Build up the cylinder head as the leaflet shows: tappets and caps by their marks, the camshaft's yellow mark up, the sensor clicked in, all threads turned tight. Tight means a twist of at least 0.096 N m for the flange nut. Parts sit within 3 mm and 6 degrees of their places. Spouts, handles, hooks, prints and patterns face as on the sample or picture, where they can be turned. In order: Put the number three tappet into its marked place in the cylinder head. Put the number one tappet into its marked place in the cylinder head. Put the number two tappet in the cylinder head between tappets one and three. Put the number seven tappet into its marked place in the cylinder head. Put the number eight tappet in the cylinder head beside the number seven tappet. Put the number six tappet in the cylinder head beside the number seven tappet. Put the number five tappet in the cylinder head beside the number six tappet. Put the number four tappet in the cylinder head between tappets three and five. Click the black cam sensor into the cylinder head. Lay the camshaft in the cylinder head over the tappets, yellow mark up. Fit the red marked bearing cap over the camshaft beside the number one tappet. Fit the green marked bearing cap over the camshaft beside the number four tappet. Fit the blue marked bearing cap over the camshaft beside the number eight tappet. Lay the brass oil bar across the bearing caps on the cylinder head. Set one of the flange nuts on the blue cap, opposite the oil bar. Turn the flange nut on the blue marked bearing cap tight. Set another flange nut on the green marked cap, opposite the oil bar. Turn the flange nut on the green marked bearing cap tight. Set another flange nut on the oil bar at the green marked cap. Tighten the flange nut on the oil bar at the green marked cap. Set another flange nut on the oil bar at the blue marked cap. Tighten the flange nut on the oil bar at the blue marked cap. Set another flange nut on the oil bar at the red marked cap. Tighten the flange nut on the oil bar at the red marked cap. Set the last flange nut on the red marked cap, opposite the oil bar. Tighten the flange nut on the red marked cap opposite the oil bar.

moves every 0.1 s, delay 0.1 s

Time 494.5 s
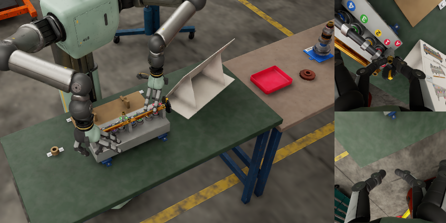C545 R427776471500600500599500516020t500481645i523603629m500518647r477603629e361689506 L487815586500600500532500595010t500514645i523397628m500486646r477396628e528713637

L498500500500522500500e498495498
L498500500500545500500
L498500499500552500500
L498500500500553500500e499494499
L498500500499553500500
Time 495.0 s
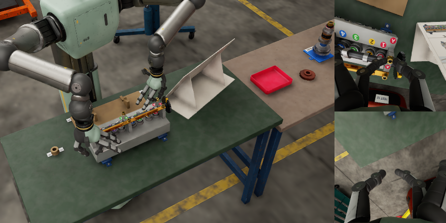C545 R427776471500600500599500516020t500481645i523603629m500518647r477603629e361689506 L487815586500600500582500558010t500514645i523397628m500486646r477396628e528711637

L498500500499552499500
L498500500500553499500e497492496
L498500500500553500500
L498500500500553500500
L498500500500553500500e497492497
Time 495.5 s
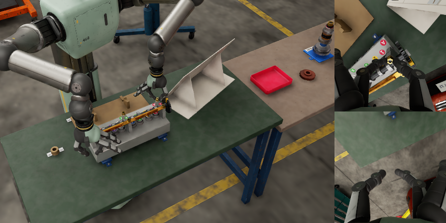C545 R427776471500600500599500516020t500481645i523603629m500518647r477603629e361689506 L487815586500600500593500462010t500514645i523397628m500486646r477396628e526706635

L498500500500552500500
L498500500500553499500
L498500500500552499500e496493496
L498500500500553500500
L498499500500552500500
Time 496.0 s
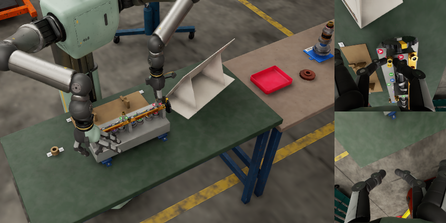C545 R427776471500600500599500516020t500481645i523603629m500518647r477603629e361689506 L487815586501600500519500402010t500514645i523397628m500486646r477396628e524701633

L498500501499549500500e496492497
L498500501499531500500
hold
hold
hold
